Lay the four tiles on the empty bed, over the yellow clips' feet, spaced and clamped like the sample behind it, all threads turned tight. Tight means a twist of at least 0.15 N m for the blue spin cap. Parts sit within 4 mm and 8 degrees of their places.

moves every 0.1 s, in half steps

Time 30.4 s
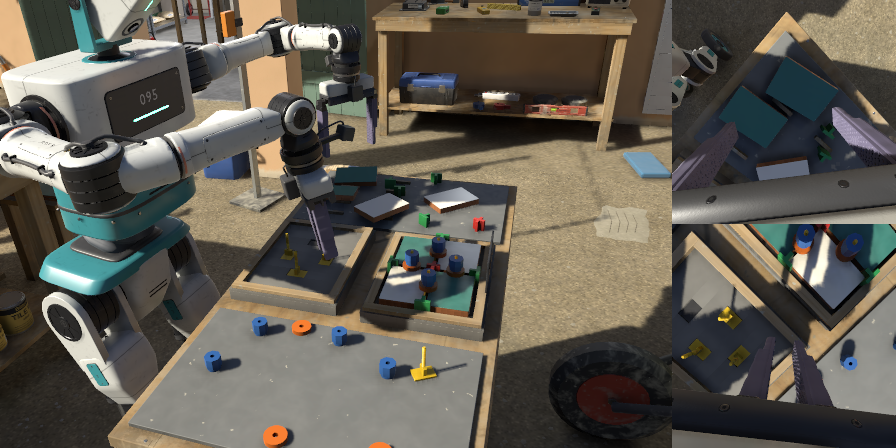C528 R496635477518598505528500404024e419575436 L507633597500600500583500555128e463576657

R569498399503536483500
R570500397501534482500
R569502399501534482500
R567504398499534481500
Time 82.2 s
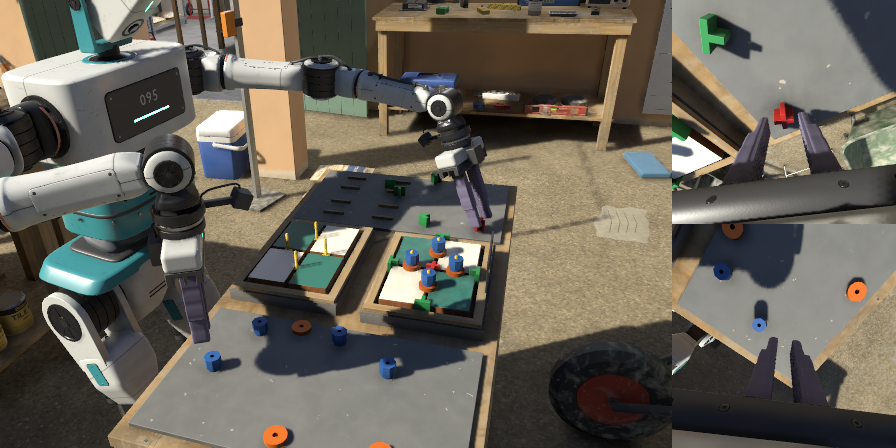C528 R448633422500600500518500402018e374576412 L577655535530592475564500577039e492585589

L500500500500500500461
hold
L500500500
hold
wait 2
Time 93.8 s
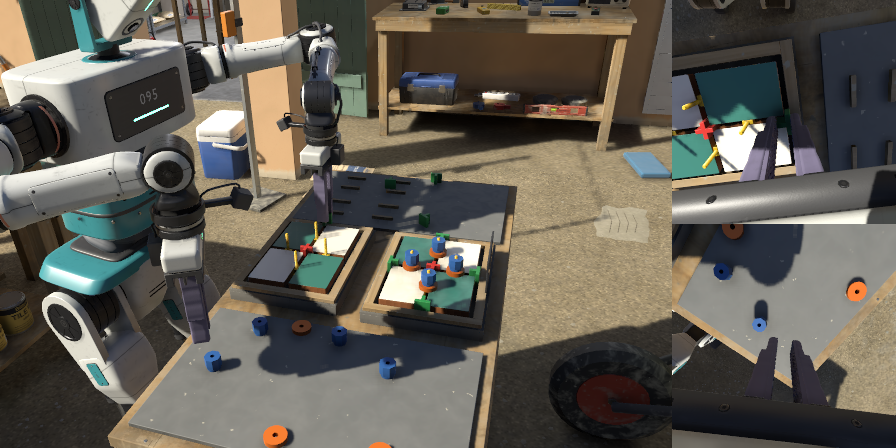C528 R448633422500600500518500402018e374575412 L492648535499600500532500595018e491571609

L502506501499502502500
L500506500
L498506499
L499506497
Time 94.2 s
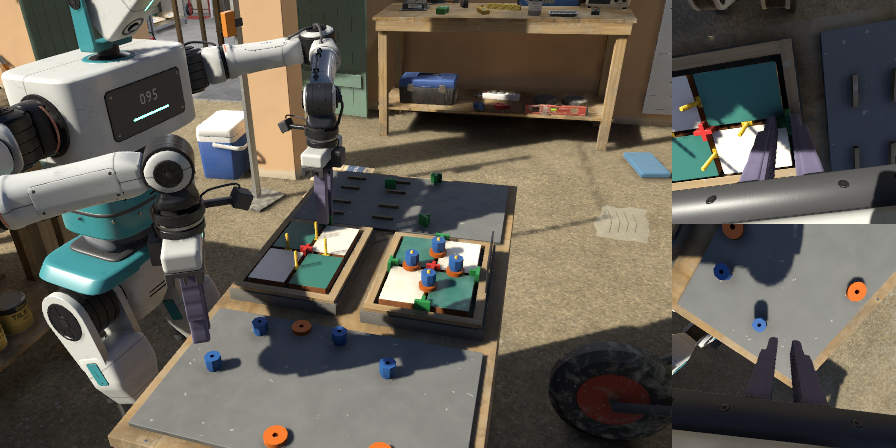C528 R448633422500600500518500402018e374575412 L492649535499600500533501595018e491571609

L499508497
L500510500
L500512500
L500512500
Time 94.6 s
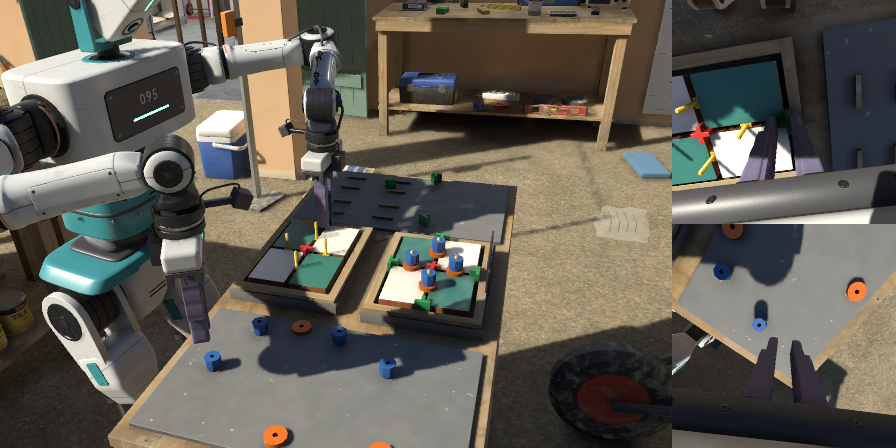C528 R448633422500600500518500402018e374575412 L492651535498600500533501595018e492573609

hold
L500502500
hold
hold
L500502500500500500511
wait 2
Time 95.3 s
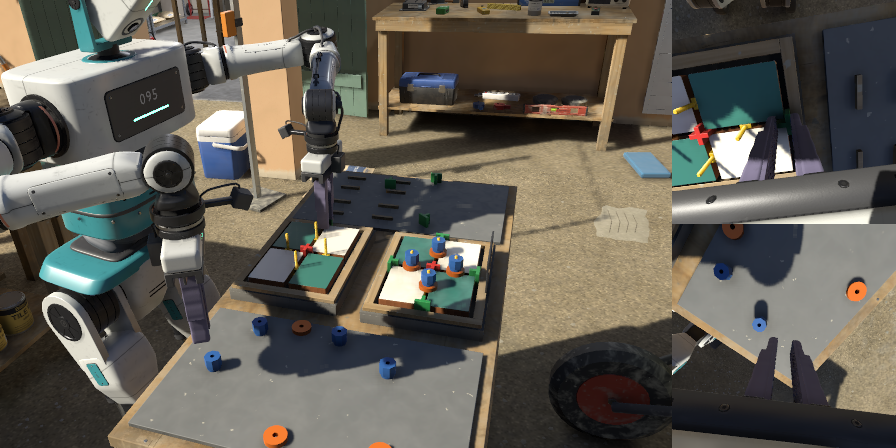C528 R448633422500600500518500402018e374575412 L492652535499600500533500595021e492573609

hold
L500494500
L500480500
L508468507500496500512
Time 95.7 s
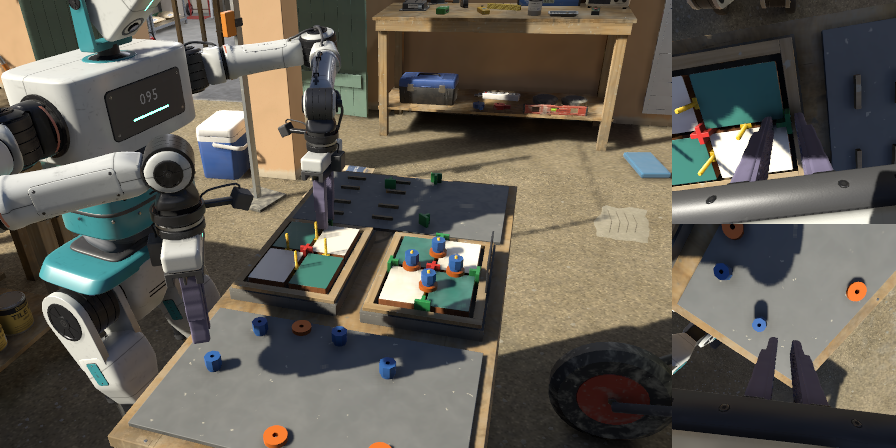C528 R448633422500600500518500402018e374575412 L492650535499600500533501595029e491572609

L525470524500484500500
L548478544500468500500
L572484563500454500500
L586486576500446500500
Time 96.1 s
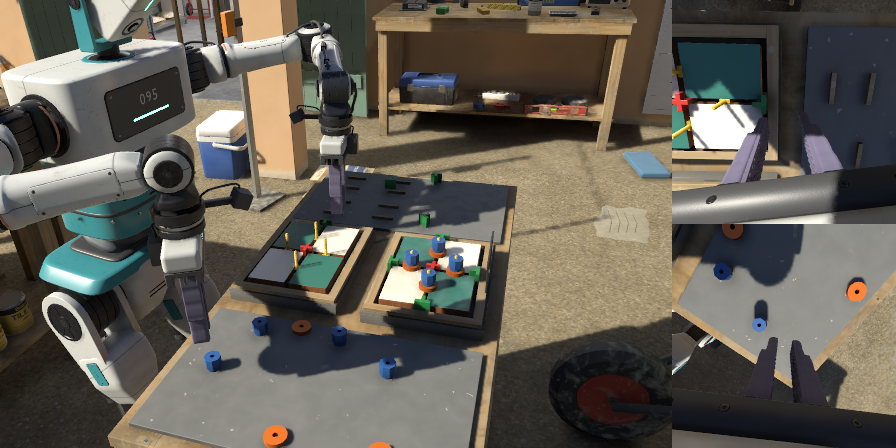C528 R448633422500600500518500402018e374575412 L502645543499600500511501599041e489571618

L590490580501444498500e482496550
L590494580501444498500e484494539
L590496580501442498500
L589498582501442498500
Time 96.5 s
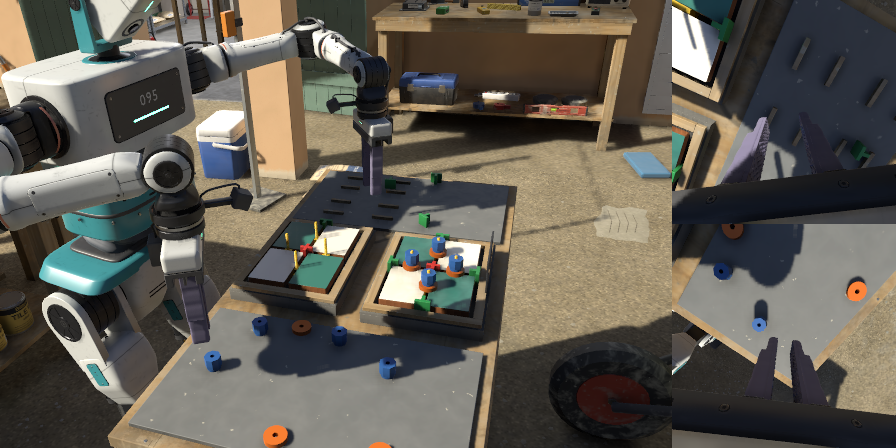C528 R448633422500600500518500402018e374576412 L521643561499600499468501595041e486571627

L589500582503444499500
L590500580501444498500
L591500579501444498500e502500497
L590502580501444498500e505496487
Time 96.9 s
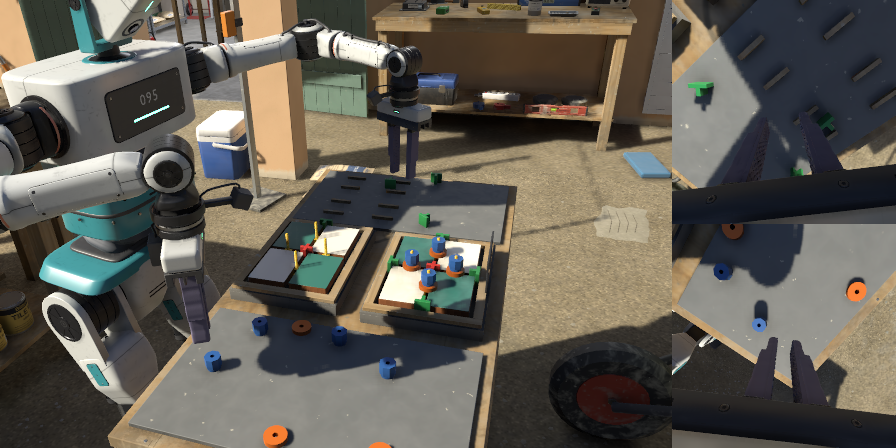C528 R448633422500600500518500402018e374575412 L541643579499600499431500572041e485572629

L589504578501444498500
L585506573501448498500
L570508562501456498500
L554510546501466498500
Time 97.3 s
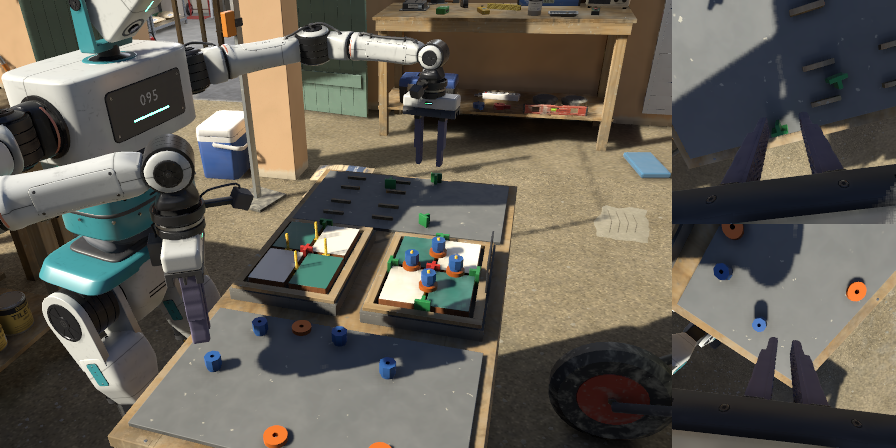C528 R448633422500600500518500402018e374576412 L559644595499600499408500540041e488574621

L533516526504480498500
L517518510504492498500
L508510502501498498500
hold
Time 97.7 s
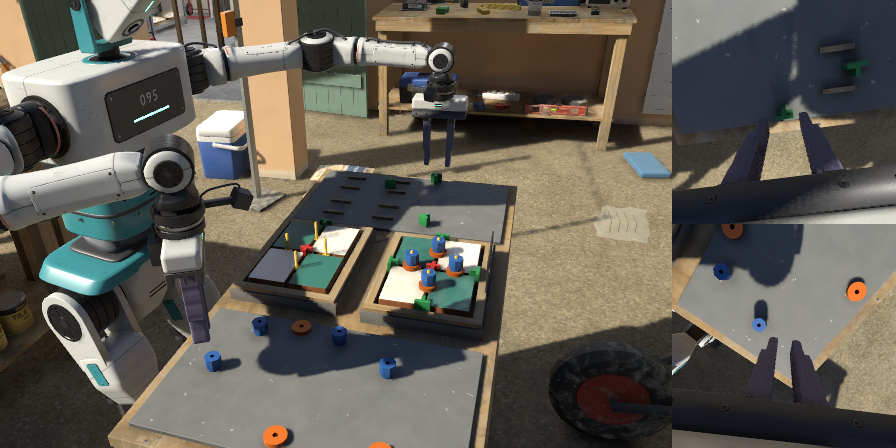C528 R448633422500600500518500402018e374576412 L563647599500600500405500531041e490576616

hold
hold
L499522502
L499542502
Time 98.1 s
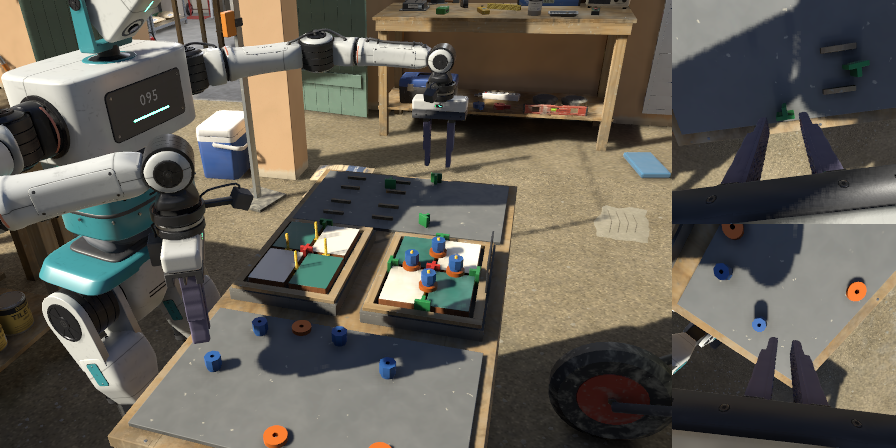C528 R448633422500600500518500402018e374576412 L563649599500600500405500531041e490577616

L499540502500498500500
L500524500
L500514500
L500510500
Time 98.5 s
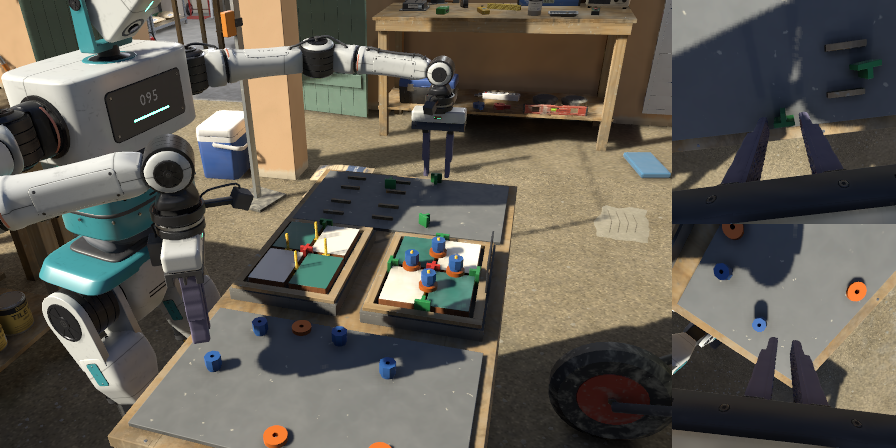C528 R448633422500600500518500402018e374576412 L563655600500600500405500530041e490580616

L500506500
hold
L500500500500500500460
hold
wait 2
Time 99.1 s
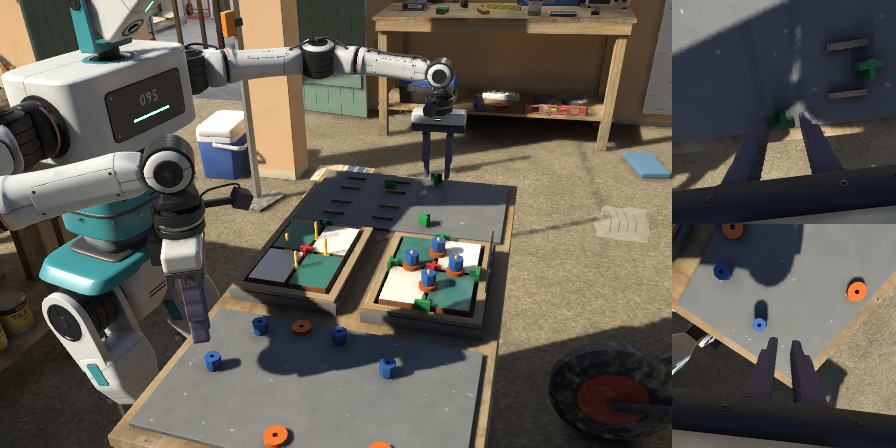C528 R448633422500600500518500402018e374576412 L563656600500600500405500530041e490580616

hold
hold
hold
hold
L498478496500502500500
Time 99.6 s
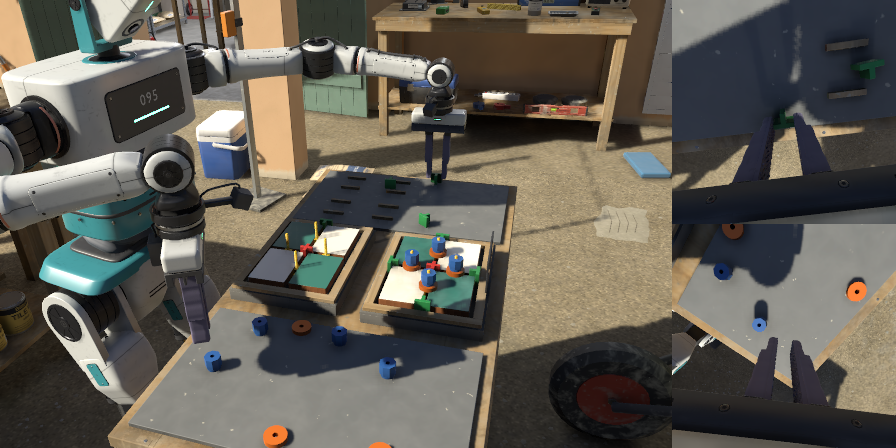C528 R448633422500600500518500402018e374576412 L563656600500600500405500530027e490580616

L493456489500506500500
L476446463500518500500e495466520
L460450435500530500500e489464526
L445458412500540500500e494472518
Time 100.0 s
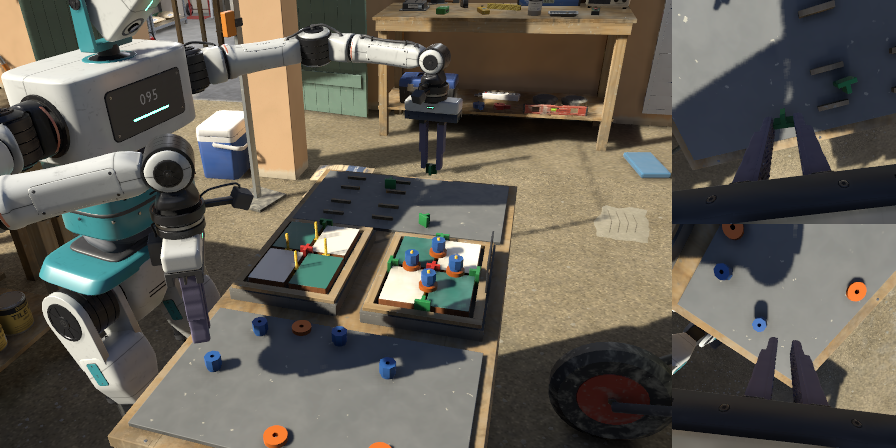C528 R448633422500600500518500402018e374575412 L557645589501600500411501546027e489574621

L439468402499544502500e498480503
L435476397499548502500e502484492
L434482394499548502500
L434488394499548502500
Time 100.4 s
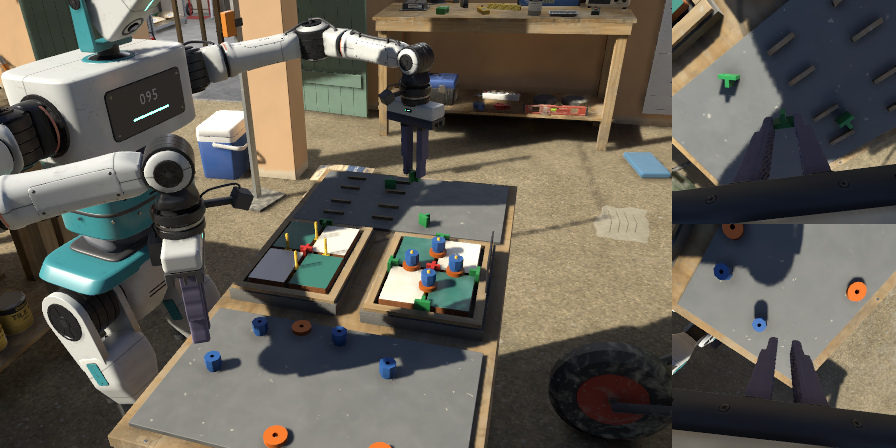C528 R448633422500600500518500402018e374575412 L543640566501600500433500574027e489570620

L434490394499548502500
L434494394499548502500e512490452
L434498394501548503500e510488443
L435498393499548502500
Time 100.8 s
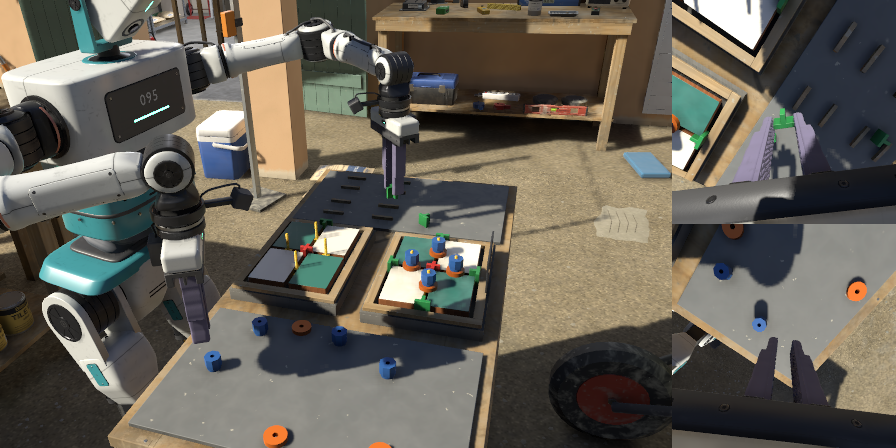C528 R448633422500600500518500402018e374576412 L528638543500600501465499594027e491568610

L435500393499548502500
L434506394500548500500
L436508395500548500500e502500422
L436512395499548502500e496500419
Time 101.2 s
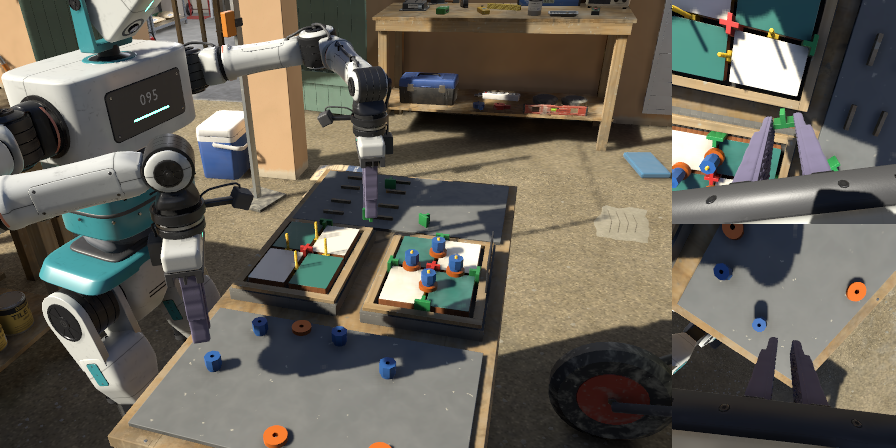C528 R448633422500600500518500402018e374576412 L514639520500600501501499600027e492569593

L438516401499546502500
L447522413498540499500
L459526432498532499500
L475530460497520501500
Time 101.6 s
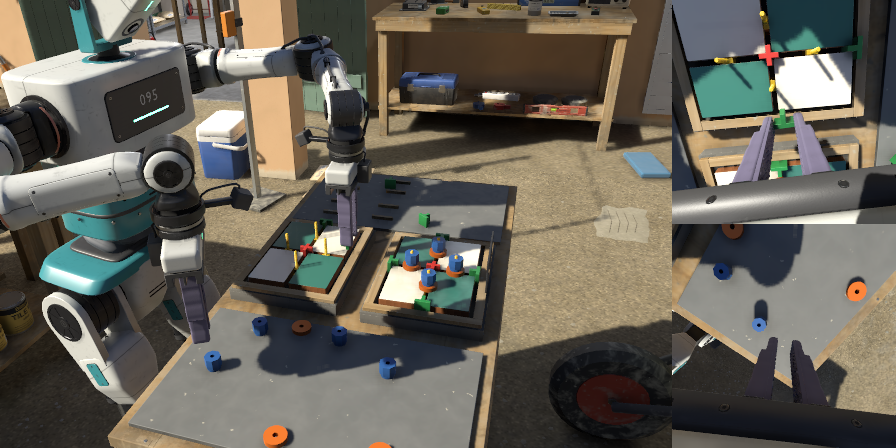C528 R448633422500600500518500402018e374576412 L503645503500600501529499596027e490571577

L491528481
L499518495500502500500
hold
hold
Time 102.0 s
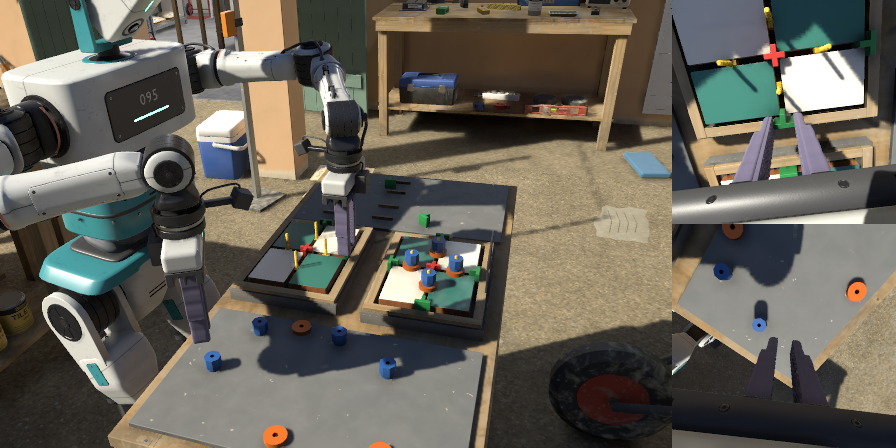C528 R448633422500600500518500402018e374576412 L502648501500600501531499595027e490574575

hold
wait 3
L499502502
L499504502
L498506499
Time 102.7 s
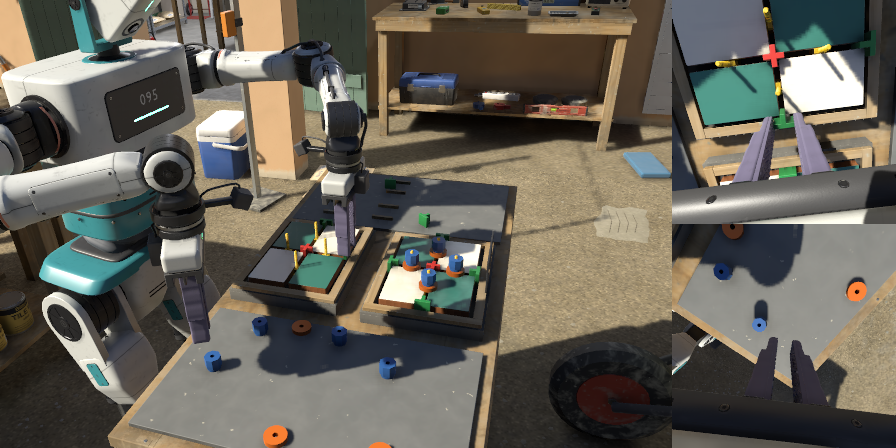C528 R448633422500600500518500402018e374576412 L502648502500600501531499595027e490574575

L498508499
L497506501
L496506502
L499508502
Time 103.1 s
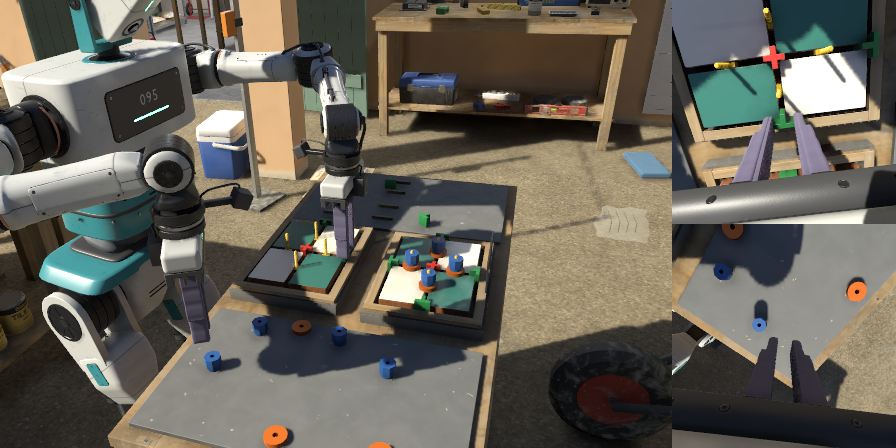C528 R448633422500600500518500402018e374576412 L502650502500600501531499595027e490575575

L500512500
L500512500
L500510500
hold
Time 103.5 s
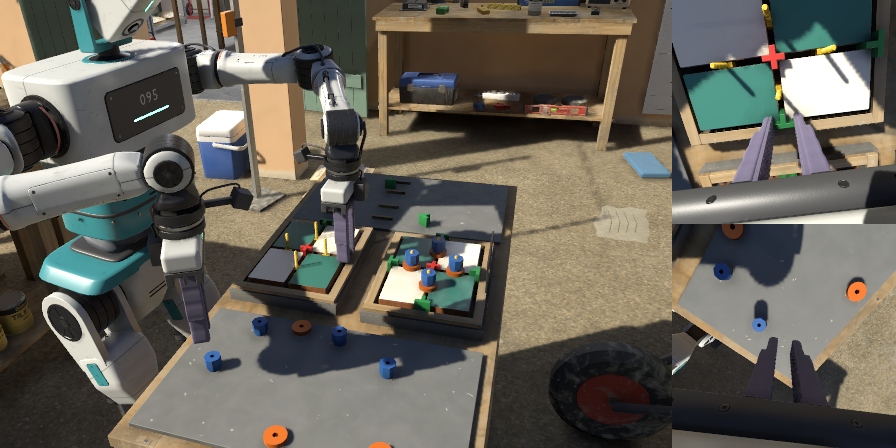C528 R448633422500600500518500402018e374576412 L502652502500600501531499595027e490576575

hold
L500502500500500500511
hold
hold
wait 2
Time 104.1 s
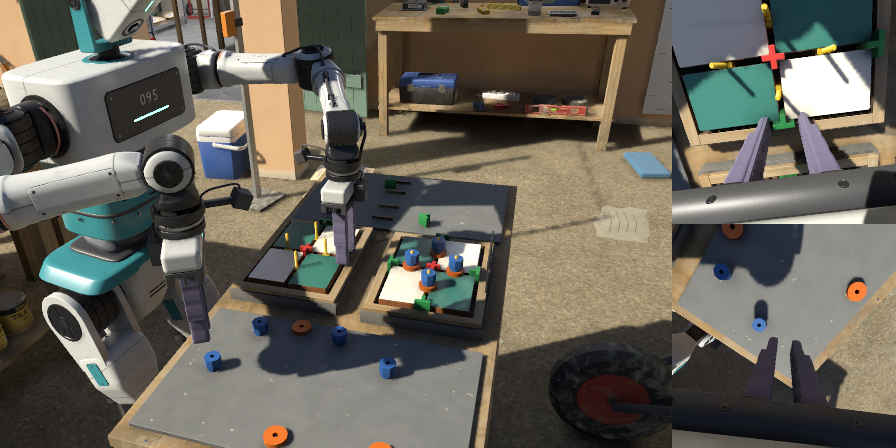C528 R448633422500600500518500402018e374576412 L502652502500600501531499595038e490576575

hold
L500498500
L500486500e499486497
L502472501500498500503
L519468516500490500500
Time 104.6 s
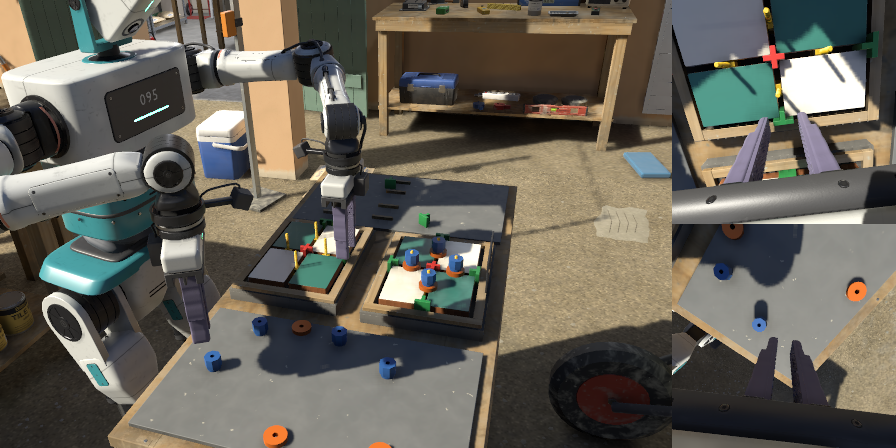C528 R448633422500600500518500402018e374576412 L502648502500600501529499596038e490574575

L542474539500478500500
L568482563500464500500
L583488576500454500500e510492554
L590492583500450500500e507494555
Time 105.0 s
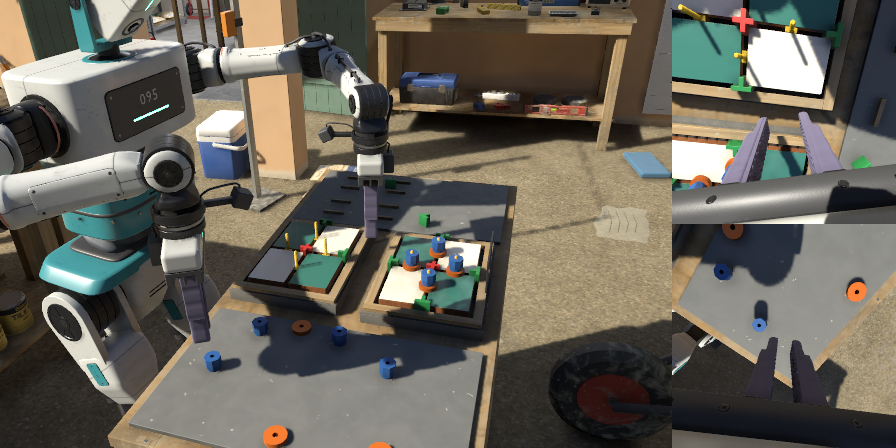C528 R448633422500600500518500402018e374575412 L518645516500600500501500600041e492572585

L593494587500450500500e505498551
L593498587500450500500e503502543
L590500583501450498500
L580504573501456498500
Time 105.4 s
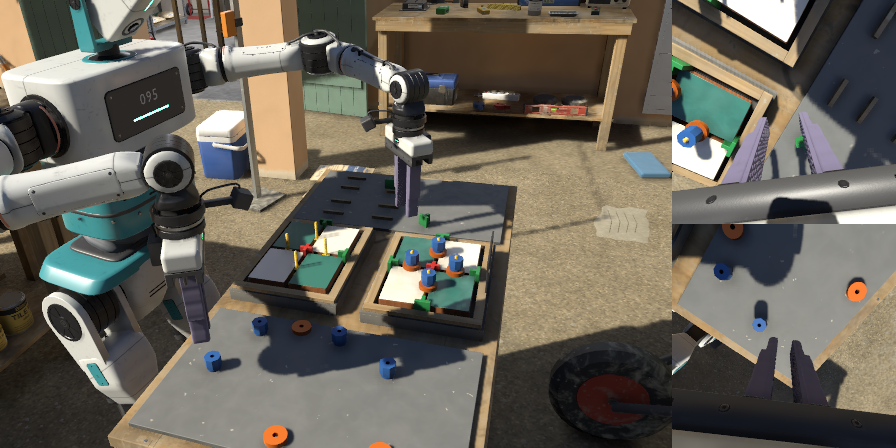C528 R448633422500600500518500402018e374575412 L538644535499600500463500593041e493572594

L569506561499464497500
L546510543501474498500
L525516524501486498500
L511512509501494498500
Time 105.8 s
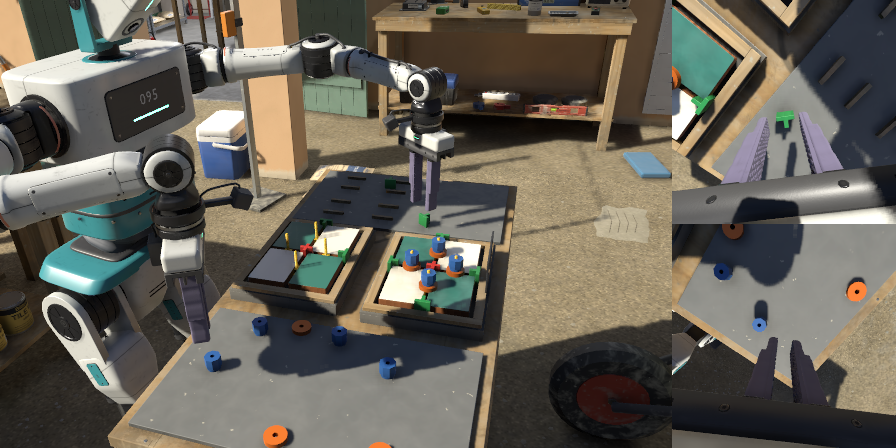C528 R448633422500600500518500402018e374575412 L546647543500600500449500586041e493575595

L505506503
hold
hold
L498520499
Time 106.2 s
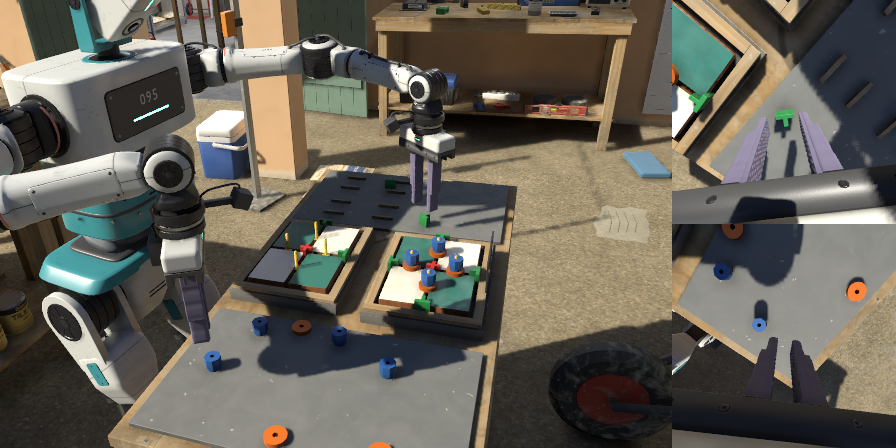C528 R448633422500600500518500402018e374575412 L547648543500600500448500586041e493575595

L497540501
L499540502
L502524501
L500514500
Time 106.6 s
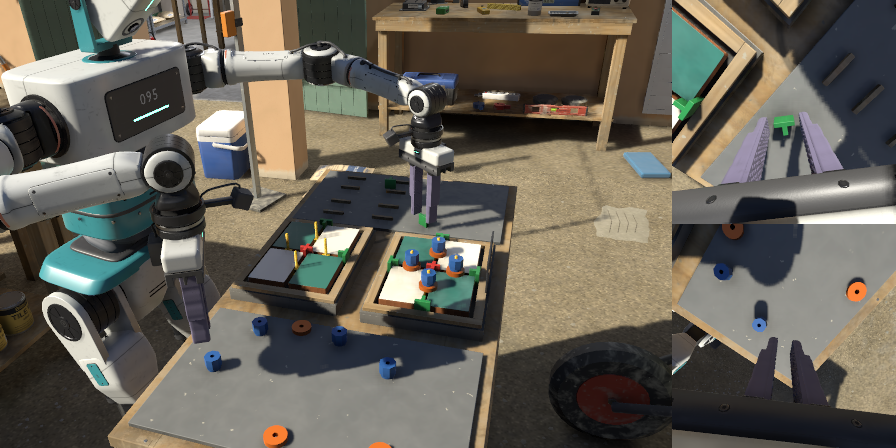C528 R448633422500600500518500402018e374575412 L547655543500600500448500586041e493579595

L500510500
L500506500
hold
L500500500500502500460
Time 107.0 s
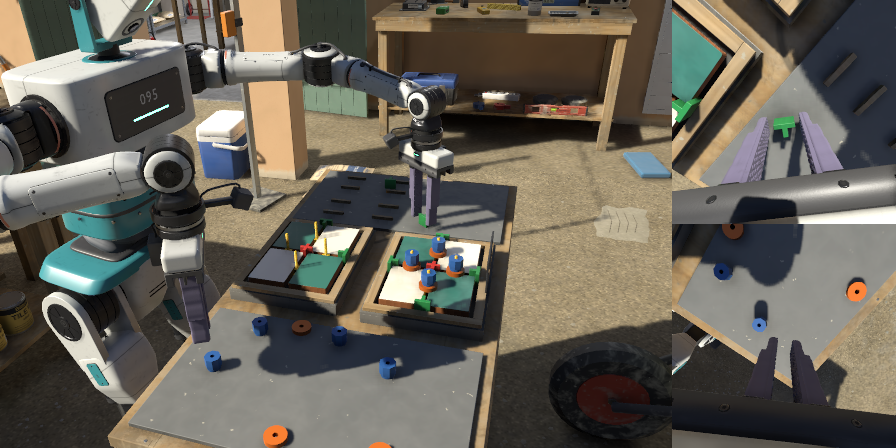C528 R448633422500600500518500402018e374575412 L547656543500600500448500586041e493579595

hold
hold
hold
hold
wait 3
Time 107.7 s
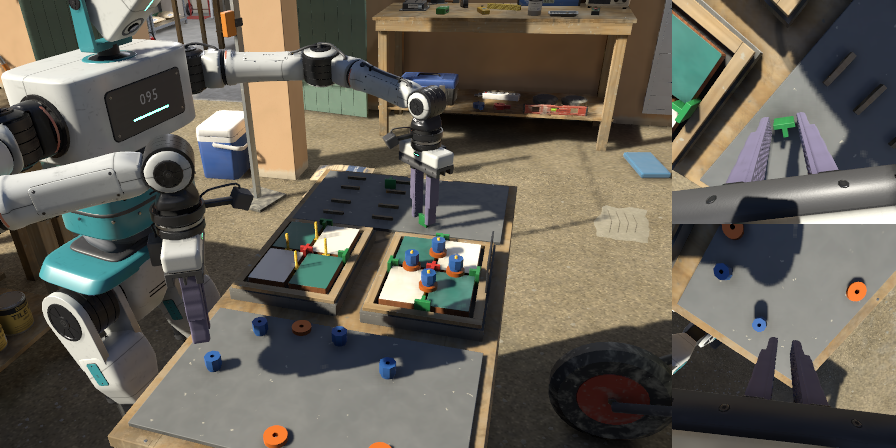C528 R448633422500600500518500402018e374575412 L547656543500600500449500586027e493579595

hold
hold
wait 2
L498474499e498480503
L490446497500502500500e498468511
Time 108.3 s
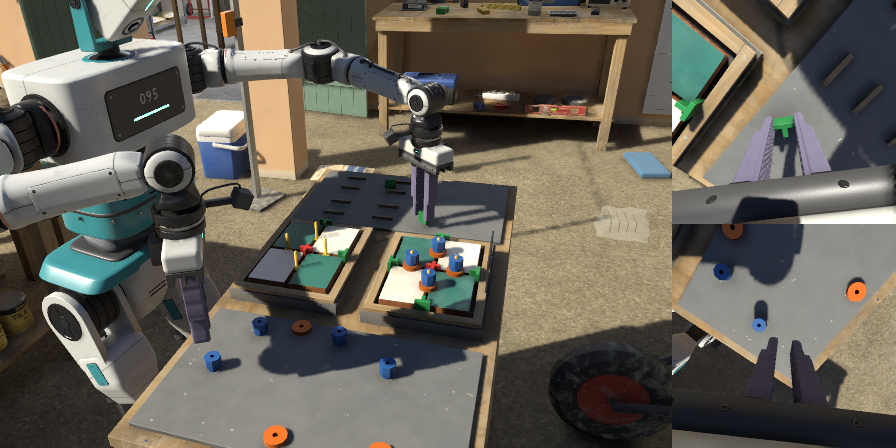C528 R448633422500600500518500402018e374575412 L546652543501600500449500586027e493578595

L467424490500510500500e498460524
L439422481499518502500e496456530
L417430472499524502500
L399446466501528503500
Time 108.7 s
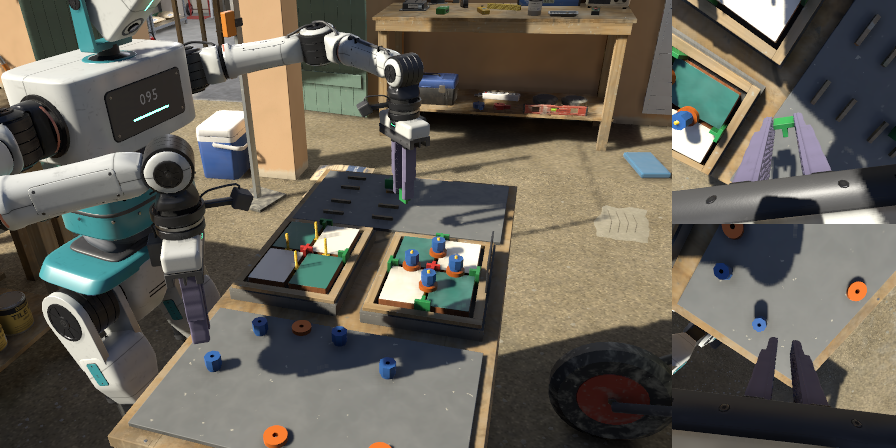C528 R448633422500600500518500402018e374575412 L532637538501600499462501593027e492569602

L391460464501532503500
L388470462501534503500
L383480462501534503500
L383488459499534502500e498482487
